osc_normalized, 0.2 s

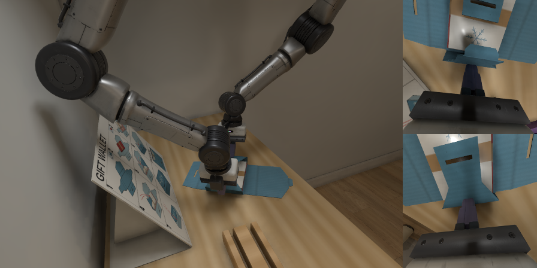R 212 94 42, -15 10 -98, 54 84 0, 0. L 53 197 51, 22 -14 -97, -54 -84 0, 0. Base. Camera -428 372 516, 84 -23 -49, -31 -95 -9

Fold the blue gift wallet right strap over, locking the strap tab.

[-0.003, 0.004, 0.000, -0.018, -0.018, 0.001, 0.99, 0.001, 0.000, -0.003, -0.004, -0.007, 0.000, 1.00, 0.000, 0.000, 0.000]
